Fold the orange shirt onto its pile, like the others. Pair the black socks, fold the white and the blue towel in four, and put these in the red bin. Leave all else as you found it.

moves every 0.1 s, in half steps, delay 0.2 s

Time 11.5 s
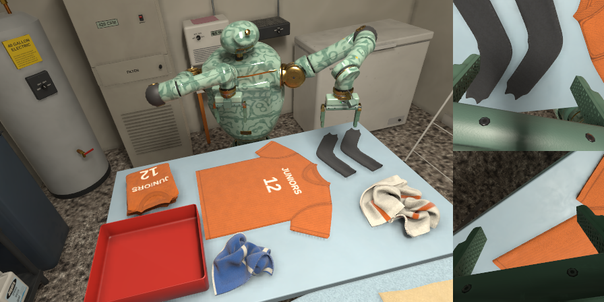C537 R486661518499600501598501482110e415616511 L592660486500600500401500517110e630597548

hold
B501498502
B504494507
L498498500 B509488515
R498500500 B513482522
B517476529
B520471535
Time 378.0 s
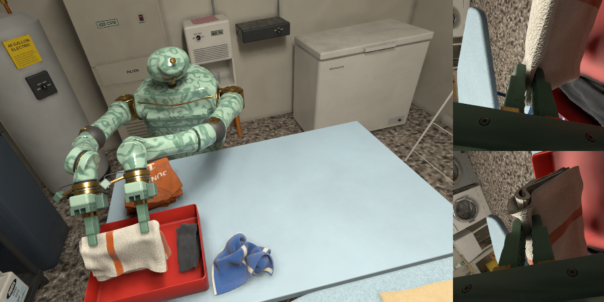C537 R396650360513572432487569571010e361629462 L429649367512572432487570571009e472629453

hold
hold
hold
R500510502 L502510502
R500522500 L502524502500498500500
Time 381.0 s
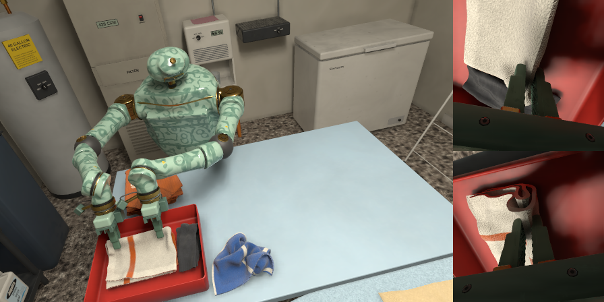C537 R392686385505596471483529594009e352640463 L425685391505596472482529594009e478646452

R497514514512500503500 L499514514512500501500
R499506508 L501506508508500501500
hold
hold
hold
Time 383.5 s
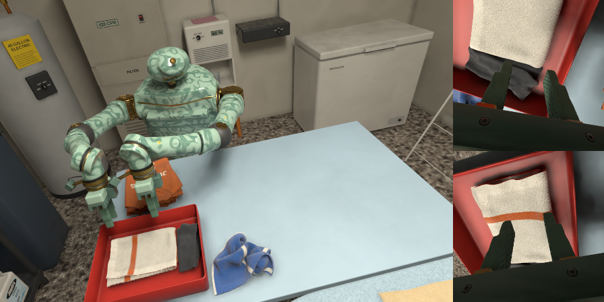C537 R391663393503598479483522596036e350625465 L425662399504598478482522596039e477632452

R500476504 L500476504498500498500
R500490502
hold
hold
L515498504496512496500
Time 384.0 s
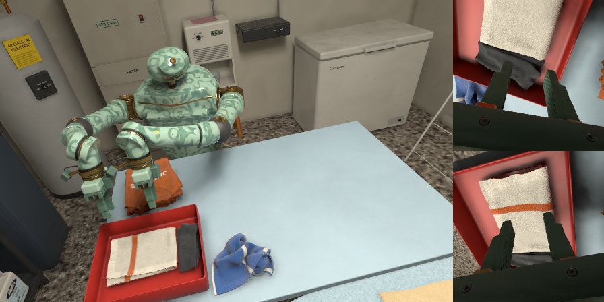C537 R391657394504597478483523596036e351621465 L425657400505597477483524596039e477628452

L529498509493526493500
L543498512491532491500
L548500513491532489500
L554498512491532489500
L558498514493532489497
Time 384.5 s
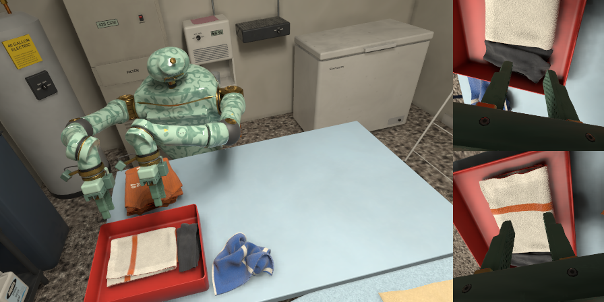C537 R391657394504597478483523596036e351621465 L433657402505595470504530595039e488631451

L560498516493530489500
L562498516491530489500
L562500516491532489500
L564500513493532489500
L562500514493532489500
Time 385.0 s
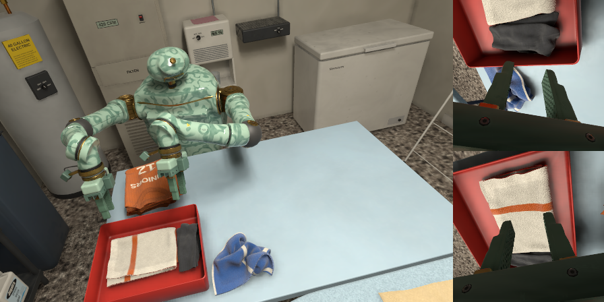C537 R391657394504597478483523596036e351621465 L448657405504592460534536587036e507636453

L560498514491532489500
L558502512489532487500
L557506510488530485500
L559512510488530485500
L561518510488530485500e548556533
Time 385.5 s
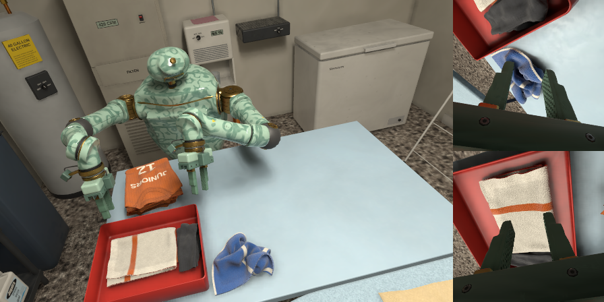C537 R391657394504597478483523596036e351621465 L464657408501587451561538569036e522645458

L561522508488530485500e544566538
L561526508486530485500
L557528506486532485500
L551530503488532485500
L538528500488530485500
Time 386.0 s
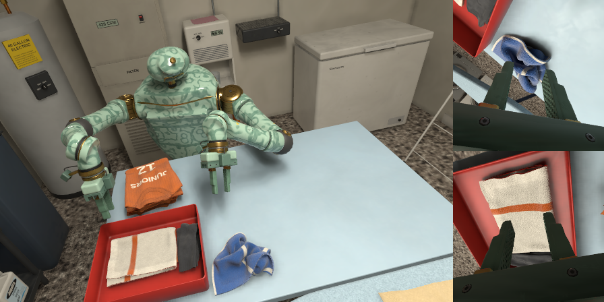C537 R391657394504597478483523596036e351621465 L480664410496581442582536544036e534661469

L532528499486530483497
L526528497486528483500e510552539
L519528494486526481500
L515530488488524481500
L514530484488524481500
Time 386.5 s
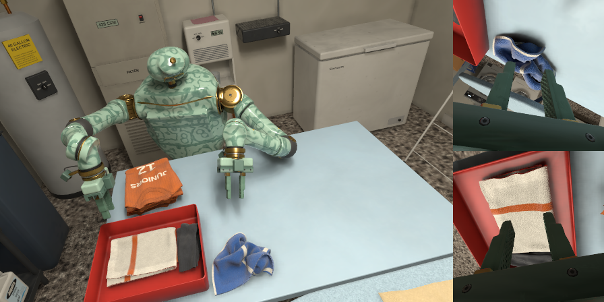C537 R391657394504597478483523596036e351621465 L488671409491575434595527517033e539675480

L512530483486522483500
L512530483486522483500
L512530483486524483500
R502498502 L500496502500500500500
hold
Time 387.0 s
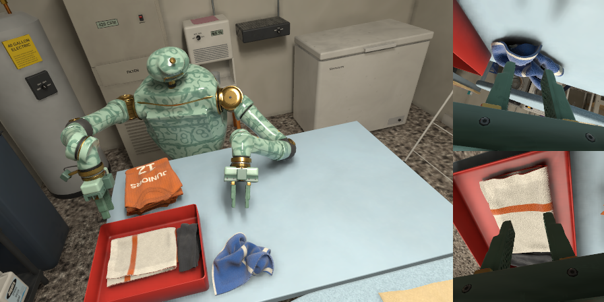C537 R391657394504597478483523596036e351621465 L491677406489570430599516501033e539681485

L502498500
hold
hold
L498498502
Le526470503
Le549438507
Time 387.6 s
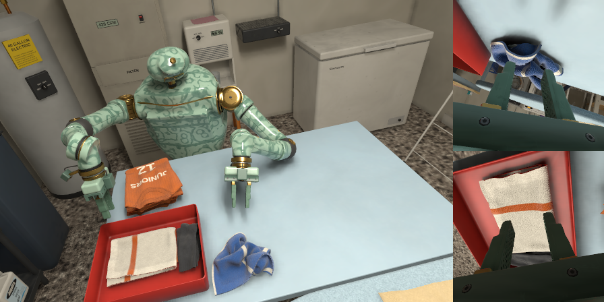C537 R391657394504597478483523596036e351621465 L491677406489571430599516501033e539681485

L500500502e553424508
L500500502500502500500e545424507
L500500502e537428506
L500500502e531432505
Le523438504
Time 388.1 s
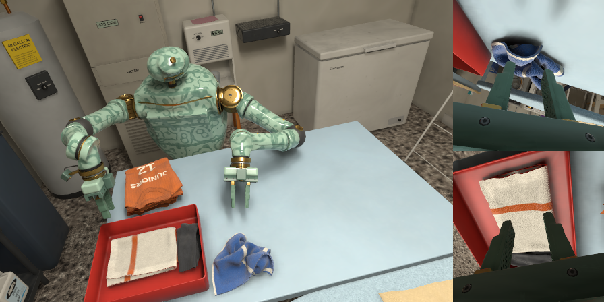C537 R391657394504597478483523596036e351621465 L491677405489570430599516500033e550663486

Le519442504
L500498504e512446503
L500500504e510448503
Le508452503
Le504454502
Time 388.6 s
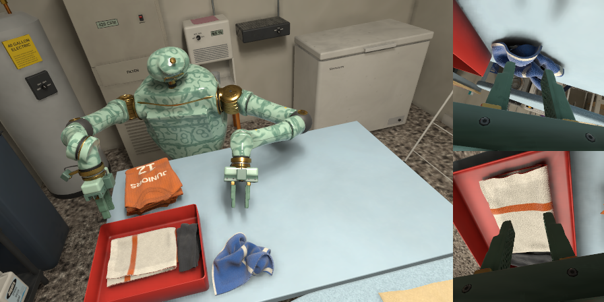C537 R391657394504597478483523596036e351621465 L491677406489570429599516500033e555648487

L500500502502500500500e502456500
Le502454500
Le500456500
Le498456500
Le496454500
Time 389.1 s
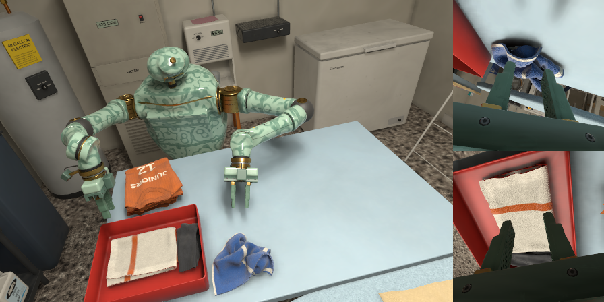C537 R391657394504597478483523596036e351621465 L491677406489570430599516501033e555636487

L500500504e494450501
Le494454501
L500500502
hold
hold
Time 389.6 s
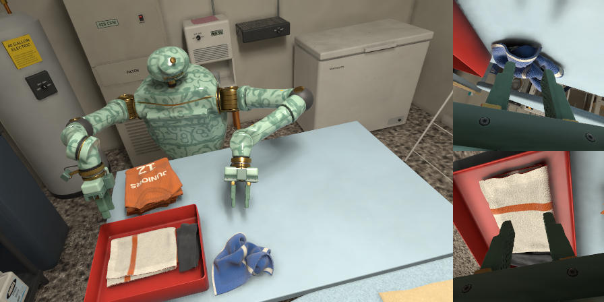C537 R391657394504597478483523596036e351621465 L491677406489570429599516500033e554626487

hold
hold
L502506496496508498500
L505512489491518495497
L508518485489520493500
L508520483489520493500
